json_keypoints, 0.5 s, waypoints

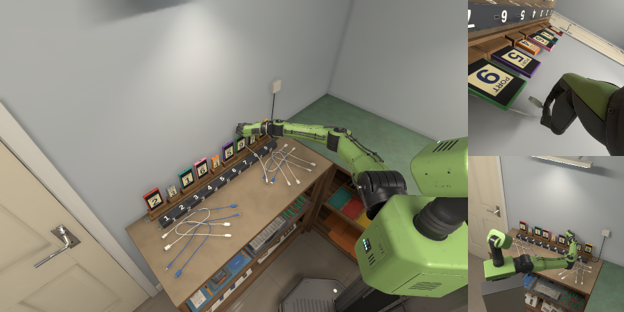R 529 -715 227, 66 -74 -16, 75 67 -2, 0, tips 16 38 108, 19 50 108, 6 45 63, -10 43 56. Base. Camera 463 300 1041, 7 -70 -72, -100 -7 -3
{"arm": {"points": [450.7, -626.2, 246.4, 522.0, -721.3, 227.1, 536.9, -708.0, 226.8], "thumb": [16.3, 38.1, 107.6], "index": [19.2, 50.4, 108.4], "middle": [6.5, 44.7, 62.5], "ring": [-10.3, 43.3, 55.9]}, "base": [0.0, 0.0, 0.000]}

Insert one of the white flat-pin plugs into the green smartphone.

{"arm": {"points": [454.5, -625.3, 231.6, 524.6, -722.0, 216.3, 539.8, -708.9, 216.2], "thumb": [19.3, 50.3, 100.5], "index": [22.2, 38.4, 100.4], "middle": [6.3, 45.3, 62.3], "ring": [-10.3, 43.4, 55.4]}, "base": [0.1, 0.0, 0.001]}
